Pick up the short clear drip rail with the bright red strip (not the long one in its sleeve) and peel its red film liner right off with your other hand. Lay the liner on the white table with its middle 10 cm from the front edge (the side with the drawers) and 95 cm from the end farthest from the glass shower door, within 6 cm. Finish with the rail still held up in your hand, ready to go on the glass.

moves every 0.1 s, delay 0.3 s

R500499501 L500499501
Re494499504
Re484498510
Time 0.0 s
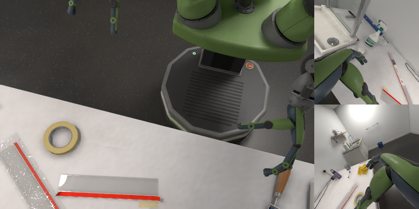C563 R459656393457554428414500551118t515472641i523610644m506610644e557590492 L567687313420553473449462577118t515527641i523390644m506390644e641591410

Re475497515
Re470497517
Re469497516
Re470498515
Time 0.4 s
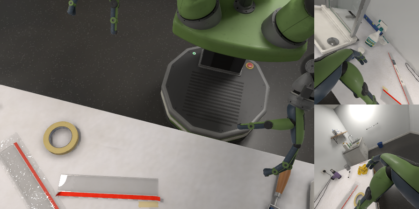C563 R459655393457554428414500551118t515472641i523610644m506610644e555590493 L567687313420553473449462577118t515527641i523390644m506390644e641591411

Re471499514
Re472500513
Re472501512
Re473501511
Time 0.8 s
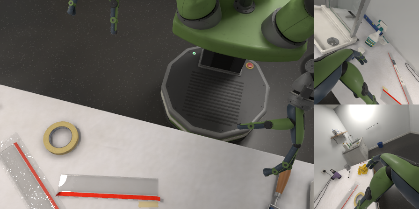C563 R459655393457554428414500551118t515472641i523610644m506610644e545589499 L567687313420553473449462577118t515527641i523390644m506390644e641591411

Re474502510
R501500500t500503501i500497500m500497500e474502507
R501506492500499500500t500508502i500492500m500492500e469500498
R501512481501497500500t500508502i500497500m500499500e466497484
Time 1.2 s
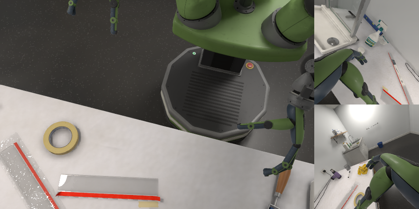C563 R459655393457554428414500551118t515472641i523610644m506610644e535589503 L567687313420553473449462577118t515527641i523390644m506390644e641591411

R500521466503495500500t500509503i500493501m500495500
R500527456504493500500t500501500i500498500m500498500
R501531449505492499500t500502499i500496500m500495500
R501533447505492499500i500497500m500495500
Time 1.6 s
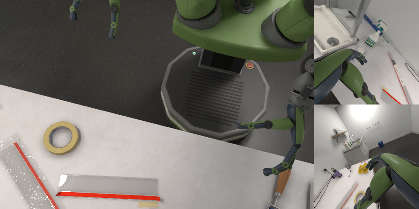C563 R460658389459555427413500549110t515480643i523605644m506606644e524589503 L567687313420553473449462577118t515527641i523390644m506390644e641591411

R502533445504492500500t500508502i500494500
R501533445504492500500t499500500i500499500m500498500 L501499501
R502533445504491500500t500499500i500500499m500499500
R501533446504491499500i500501500
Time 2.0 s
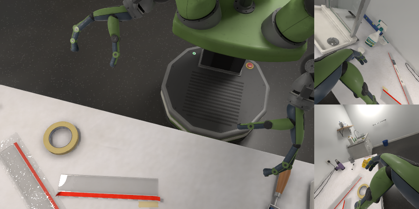C563 R460670371466560428409497541101t515484643i523600644m506600644e507589485 L567687313420553473449462577118t515527641i523390644m506390644e641591411

R502533446504491499500
R501533446504492500500
R502533445504492500500
R501534446504492500500
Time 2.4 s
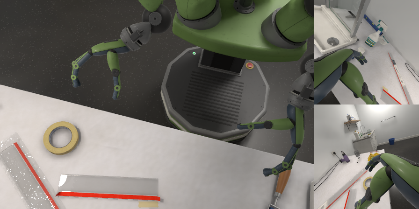C563 R461682352473564428405496531100t515484643i523598644m506599644e488596464 L567687313420553473449462577118t515527641i523390644m506390644e641591411

R501533446504492499500e475537451
R501533446504491499500e479538453
R501533445504491500500e483539454
R502533445504491500500e489540455
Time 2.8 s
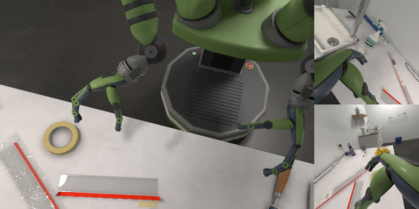C563 R462694332481568430403495522100t515484643i523598644m506599644e477607445 L567688313420553473449462577118t515527641i523390644m506390644e641591411

R502533445504492500500e493541456
R501533446504492499500e496541457
R501535449504492500500e498541459
R501538453503493500500e500542461
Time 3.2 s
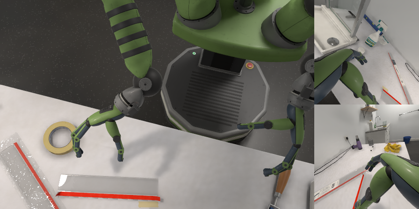C563 R463707313488573432401494511100t515484643i523598644m506599644e471620429 L567688313420553473449462577118t515527641i523390644m506390644e641591411

R501544463502495500500e501543465
R500548473e501541470
R500545484e500536477
R500536491
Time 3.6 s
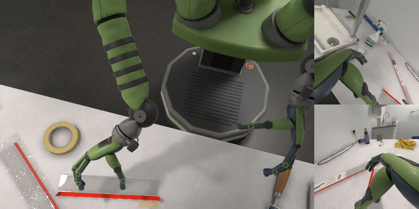C563 R464720295495576436400495502100t515484643i523598644m506599644e470635414 L567687313420553473449462577118t515527641i523390644m506390644e642591411

R500521496
R500509499
hold
hold
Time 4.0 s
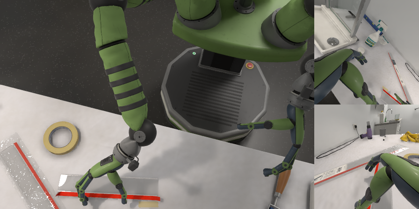C563 R464736289496577436400495500100t515484643i523598644m506599644e470647405 L567688313420553473449462577118t515527641i523390644m506390644e642591411

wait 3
R501498502
hold
hold
R500498501
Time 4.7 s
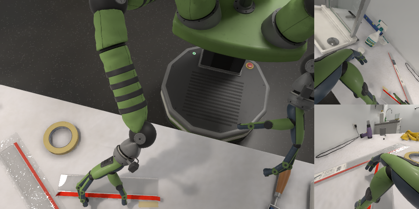C563 R464737288496576436400495500100t515484643i523598644m506599644e470649404 L567687313420553473449462577118t515527641i523390644m506390644e642591411

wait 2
R501500501
R501502501
R500503501500499500500
R500504501
R500504501
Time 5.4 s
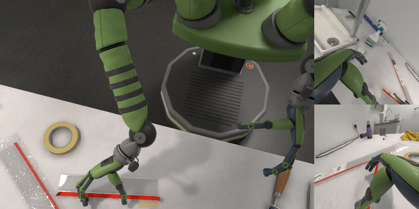C563 R464737289496576436400495500100t515484643i523598644m506599644e470649405 L567687313420553473449462577118t515527641i523390644m506390644e642591411

R501505501
R500505501
R500505501
R500505501
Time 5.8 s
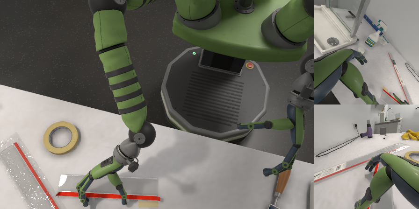C563 R464739289496576436400495500100t515484643i523598644m506599644e470650404 L567687313420553473449462577118t515527641i523390644m506390644e642591411

R501505501
R501506501
R501506501
R501499501
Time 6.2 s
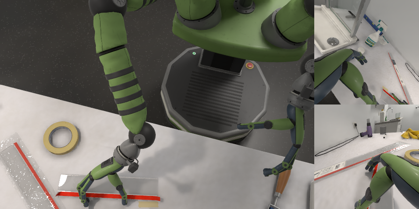C563 R463741289496576436400495500100t515484643i523598644m506599644e470651404 L567687313420553473449462577118t515527641i523390644m506390644e642591411

hold
R501498500t498500499
hold
hold
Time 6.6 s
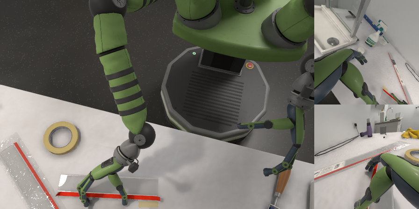C563 R463742289496576435400495499100t516483643i523598644m507598643e470652404 L567687313420553473449462577118t515527641i523390644m506390644e641591411

hold
R503499509
R507500518500499500500
R517500531500497500500t500500501
R528500540500495500500
R535500548500494500500m499500500e494478519
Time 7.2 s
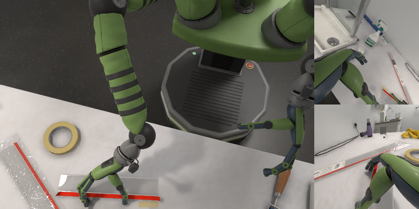C563 R464742289496576436400495499100t515484642i523598644m506599644e470651404 L567688313420553473449462577118t515527641i523390644m506390644e642591411

R538500552501494500500e494480519
R537500554501494500500
R537500555501493500500t499499499
R535500556500493500500
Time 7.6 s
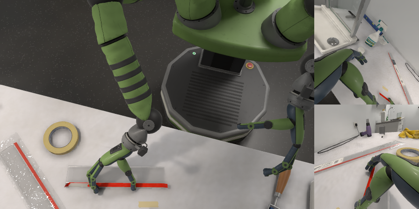C563 R472742302499576435400495495100t516484643i523598644m506599644e468644409 L567687313420553473449462577118t515527641i523390644m506390644e642591411

R534501557500493500500e496484517
R532500557500493500500e495487517
R528500556501493500500e495488517
R522500548501494500500m500499501
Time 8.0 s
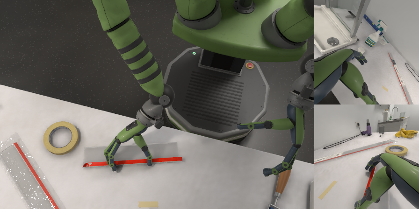C563 R484742321504576435401494487100t516484643i523598644m506599644e467637416 L567687313420553473449462577118t515527641i523390644m506390644e641591411

R516500537501496500500
R509500521t499499500m501499500
R504500510500499499500
Rt499499500
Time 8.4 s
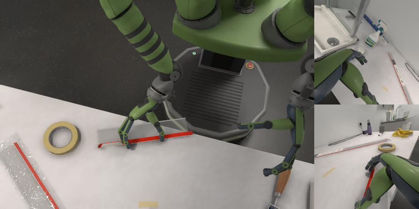C563 R494742340509576436402494479100t516484643i523598644m506599644e465632422 L567687313420553473449462577118t515527641i523390644m506390644e641591411

hold
Rm499500500
R501498500 Lt500498501i500503500m500503500
R501489497t499500500 L499499502497503499500t500493502i500508500m500508500
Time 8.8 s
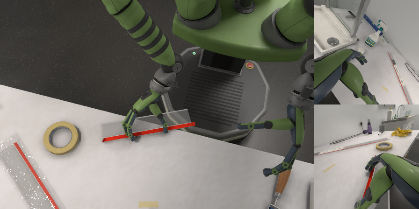C563 R496742345511576436403495477100t515483643i523598644m507598644e465631423 L567687313420553473449462577118t515527641i523390644m506390644e641591411

R502478494t499502501i500498500m499497500 L496498503494507498500t500489502i500512500m500512500
R501472494500502496500t500505503i500493500m500492500 L494497504491510496500t500490502i500512500m500512500
R501474497501504490500t501511501i500489500m500488500 L492495504489512496500t500492502i500512500m500512500
R500482501501506485500i500489500m500488500 L490495505487514495500t500490500i500512500m500512500
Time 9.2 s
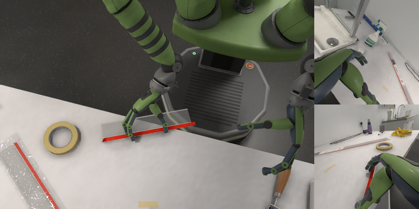C563 R496740345511576436403495477101t514483643i523598644m506598644e465631424 L566688313420554474450464578112t515523643i523396644m506395644e642591410

R499490505501507481500t500509500i500489500m500488500 L490495505487514495500i500512500m500512500
R499495508501507480500t500504500i500488500m500488500e493491524 L490495506487515495500i500512500m500512500
R498497509502507479500t500505498i500488500m500488500 L489495506487514496500t500495501i500512500m500512500
R498497509502508479500t500506499i500488500m500488500 L490495506487514496500i500512500m500512500
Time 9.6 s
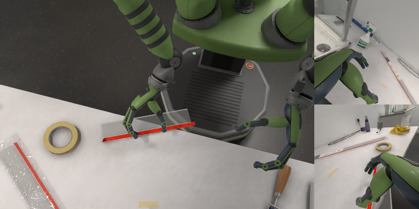C563 R497732344517575436402507482077t515493645i523586644m506585644e467622430 L563687315419555478461478589083t515510644i523412644m506411644e647593407

R499498508502508479500t500505500i500487500m500488500 L490496505487514496500t500492499i500512500m500512500
R499498509501508479500t500509501i500489500m500495500 L490496505487515495500t500494500i500505500m500505500
R499498509501508479500t500511501i500494500m500495500 L490496505487515495500t500491501i500505500m500505500
R498498509501508479500t500512502i500497500m500497500 L490495505487514495500t500488502i500503500m500503500
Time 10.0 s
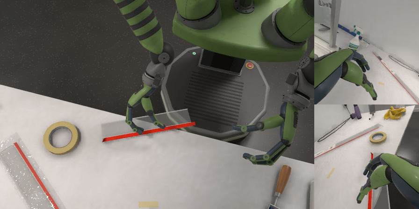C563 R497731346530571436406532492057t515498645i523571644m506569644e465619439 L559685317420557483476494597062t515504645i523427644m506427644e651594403

R499498509502508479500t500512501 L490496505487514496500t500488501m500503500
R499498509502507479500t500504500i500499499 L490496505487514496500m500501500
R499498510502507479500t500510501i499493497m500496498e497497517 L490496506487514495500t500495501i499505499m500503499
R498500514501508479500t500501500i500500499m500499500 L490495506487514495500t499499500i500501500m500501500
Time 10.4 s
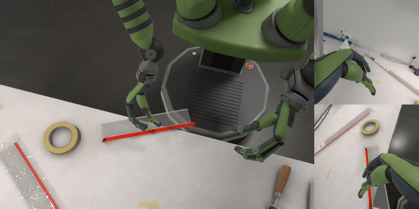C563 R497730349540563433417555502037t515511646i523562644m506562644e464617446 L556684318421560488494511599044t515493646i523434644m506434644e653595400

R497502519501508479500t500504500i500502501m500501500 L489495506487514495500t499497501i500501500
R496505525501508479500t500504500i500500501m501500500 L489495506488515495500t500490501i500503499m500502500
R495507528502508479500t501514501i499492498m500496499 L490496505488515495500t500501500i500499500m500499500
R495508529502508479500t500499500i500501500m500501500e492503522 L490496505488514496500t500497500i500501500m500501500
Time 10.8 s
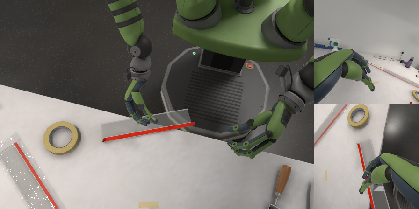C563 R497730353549553430434575510027t515518647i523559642m506560643e463615452 L552683320423564492512526596035t515487647i523437644m506435643e654597398

R496508528501507480500t500497499m500502501e481514528 L491496505488513496500t500503499i500496501m500498500
R496515524500507482500 L490496505488513496500
R497524520500506484500 L490495506488514495500
R499533513501505487500 L491496505489513496500
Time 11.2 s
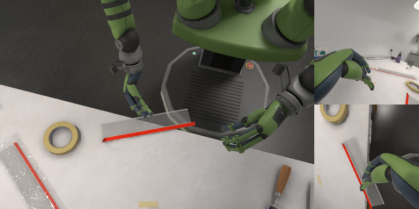C563 R495732362554541426457588518020t515523647i522558643m506560643e463614459 L548682322427568495530539587031t515483647i523437643m506436644e655599395

R501535507501503490500 L492496505490511497500
R501526503 L495498503493507498500
hold
R501503501
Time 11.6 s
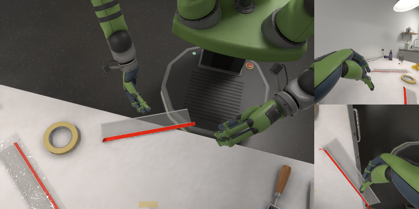C563 R494740368555531423475595521026t515521647i523561643m506561644e452624466 L545681323430571497546548575035t515484647i523434644m506434643e656600392

R501500501500500500500
hold
hold
hold
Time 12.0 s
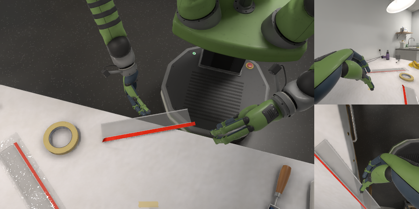C563 R494745368555530422479595522026t515521647i523561643m506561644e450629462 L543681324431572497550551571035t515484647i523434644m506434643e656601391

hold
L502498501
R502499500 L502498502
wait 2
R501499500
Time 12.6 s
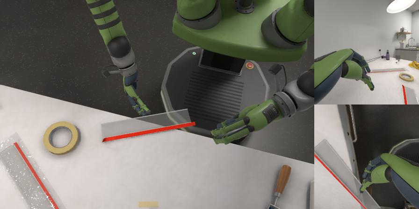C563 R494745368556530422479595522026t515521647i523561644m506561644e449629462 L544681324431572497550551571035t515484647i523434644m506434643e656601391

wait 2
R508499494t500501500
R515499488t500505500i500498499m500498499
R521498482t500502500i500499500m500497500
R520498482t500503500i500499500m500499500 L502499500
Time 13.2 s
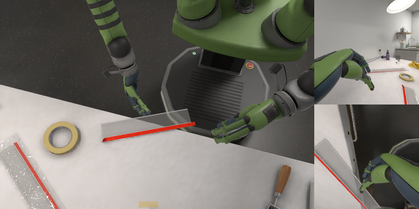C563 R494745368556530422479595522026t515521647i523561643m506561644e450629461 L544681324431572497550551571035t515484647i523434644m506434643e656601392

R514498488t500510500i499494499m500497499
Rt500501500i500497501m500498500
Rt500505500i500498500m500497500
Rt500501500i501500501
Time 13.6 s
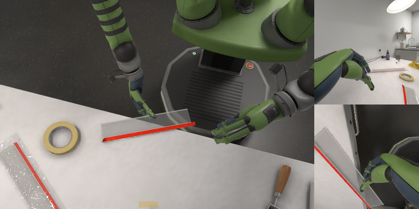C563 R500745363556530422479595521021t515524647i523560643m506559644e458623448 L544681324431572497550551571035t515484647i523434644m506434643e656601392

Rt500504499i501496500m500495500 L501499501
hold
Rt500504499i500495500m500495500
Rt500505499i500495500m500495500
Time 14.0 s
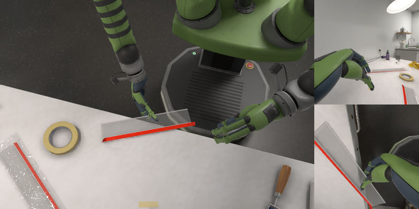C563 R501745361555530422479595522012t515530647i523557643m506556643e460621445 L544681324431572497550551571035t515484647i523434644m506434643e656601392

Rt499500500i500495500m500495500
Ri500495500m500501500
Rt500505500i499498499m500498499
Rt501515499i498494497m500497498
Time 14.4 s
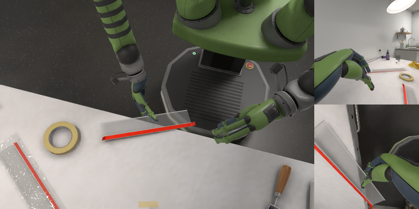C563 R501745361556530422479595522003t515534646i523551644m506551644e460621445 L544681324431572497550551571035t515484647i523434644m506434643e656601392

Rt502524497i497490494m499493497
R501499500t502525496i497488494m499492496 L500500501
R500494498500499500500 L497502503
R500488495501498500500t503523497 L494505505
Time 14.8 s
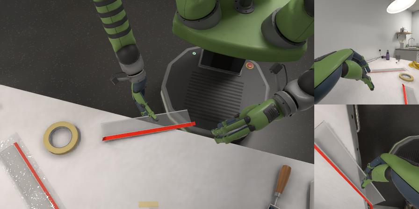C563 R501745361556530422479595522001t515534646i523549644m507550644e460622445 L544681324431572497550551571035t515484647i523434644m506434643e656601392

R498482493501498500500 L492507508
R494474489500497501500 L490509509
R492466485500496501500e471530541 L488511510
R492460481501494501500e475529534 L486513511
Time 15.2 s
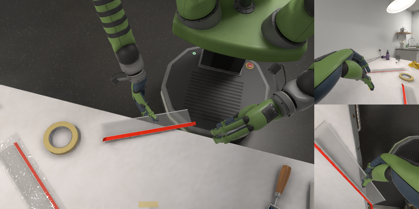C563 R502743360557530423479595522000t514536646i523549644m506550644e458623448 L543682325431572497550551571035t515484647i523434644m506434643e655601391

R488457475501492500500e479531521 L483515513
R482457468502489501500 L480518515
R474460461503486501500 L477520517
R469464456504483501500 L477521517
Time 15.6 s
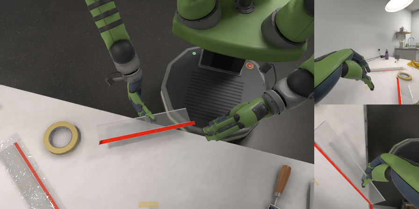C563 R499733356559532426476595522000t514537646i523549644m506550644e447633462 L539685328431572497550550571035t515484647i523434644m506434643e651601390

R467468454504482501500 L480518516
R467471455504482501500 L484515513
R473476463503485502500 L488511510
R479481471502489502500 L492508508
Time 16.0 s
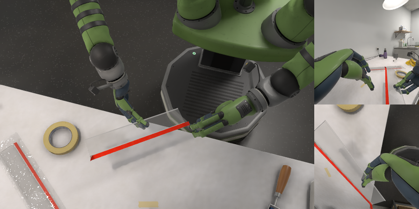C563 R492720343569536438472593522000t514537646i523549644m506550644e441645462 L531692333431572497550551571035t515484647i523434644m506434643e643603387

R487488482501493501500 L494505506
R493492490 L497503504
R497496496 L499501502
hold
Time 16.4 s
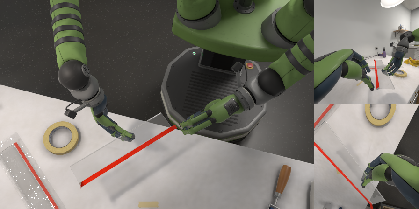C563 R482711330580540454466592520000t515537646i523549644m506550644e440654447 L525697336431572497550550571035t515484647i523434644m506434643e637604385

R501499500500500501500
hold
hold
L496505501499500500500t500498500i500502500m500502500
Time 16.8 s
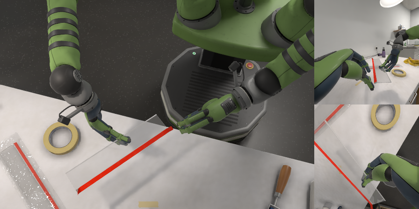C563 R480710328581540457465592520000t515537646i523549644m506550644e441655444 L524698337431572497550551571035t515484647i523434644m506434643e636605385

L491512501498500501500m500501500
L486518501t500493501i500504499m500502500
L484520501497500501500t500496500i500504500m500504500e475513490
L485518501t500496500i500505500m500505500e476513491
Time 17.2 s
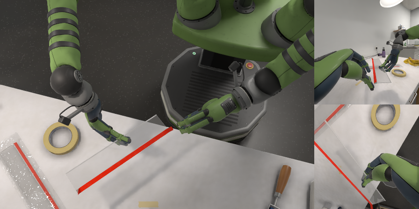C563 R480710327581540457465591520000t515537646i523549644m506550644e441655443 L524699337431572496550551571034t515484647i523435644m506435643e635605385

L486516501t500497499i500504500m500505500e479512492
L489512500t500499500i500501500m501500500e484510493
L491510500t500494500i500503499m500501499
Lt500498500i500501500m500501500
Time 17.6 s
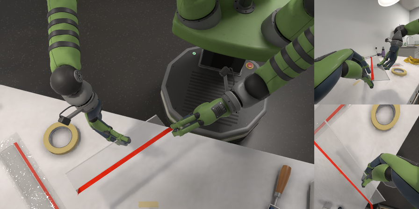C563 R480710327581540457465591520000t515537646i523549644m506550644e441655443 L518706337430572495549553569024t515478647i523440644m506439643e627609381

L498502501t500495500i500503499m500502500
Lt500502500i500500501
Lt500498500i500501501m500502501
Lt500496499i500503500m500504500
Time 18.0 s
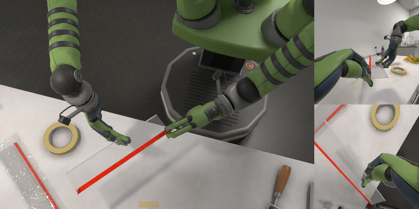C563 R480710328581540457465591520000t515537646i523549644m506550644e441655443 L514710337430572494549553569017t515474647i523443643m506441643e623612379

Lt500496499i500505500m500505500
Lt500496500i500505500m500505500
Lt500495499i500505500m500505500
Lt500495499i500505500m500505500
Lt500496499i500505500m500505500
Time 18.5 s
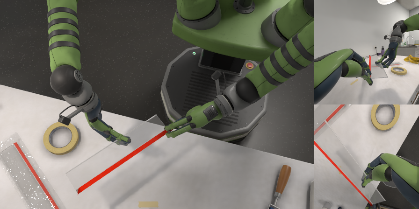C563 R480710328581540457465591520000t515537646i523549644m506550644e441655443 L514710337430572494549553569008t515470646i523446644m506446644e622612379

Lt500495499i500505500m500505500
Lt500495499i500506499m500506499
Lt499500500i500507499m500506499
Lt500498500i499503499m500502499
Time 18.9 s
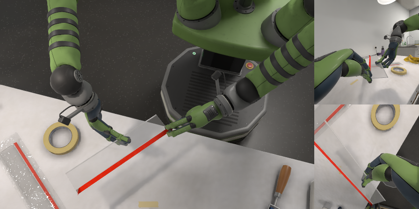C563 R480710328581540457465592520000t514537646i523549644m506550644e441655443 L514710337430572494549553569000t515464646i523452644m506451644e622612379

Lt500492499i498505497m499504497
Lt501486499i497506496m499504497
Lt501485498i498508496m499506497
L502498500
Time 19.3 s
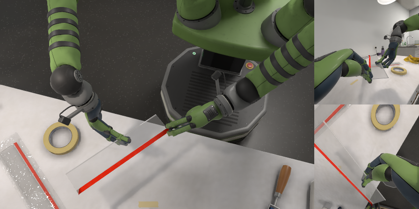C563 R480710328581540457465591520000t514537646i523549644m506550644e441655443 L514710337430571494549553569000t515465646i524456645m507454645e622612379

L505491498
L507483495
L503479490
L496481485
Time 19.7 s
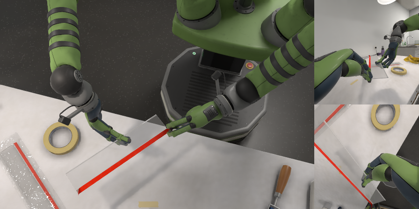C563 R480710328581540457465591520000t514537646i523549644m506550644e441655443 L514710337430572494549553569000t514462645i524457644m506453644e623612379

L488485482
L486487483
L490491489
L496495495
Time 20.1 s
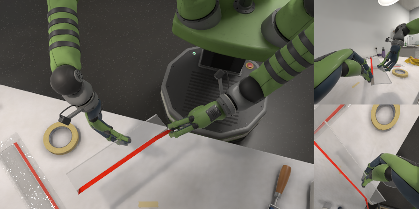C563 R480710328581540457465592520000t515537646i523549644m506550644e441655443 L515704334430571494549553569000t514462645i524457644m506453645e626610380

hold
hold
hold
hold
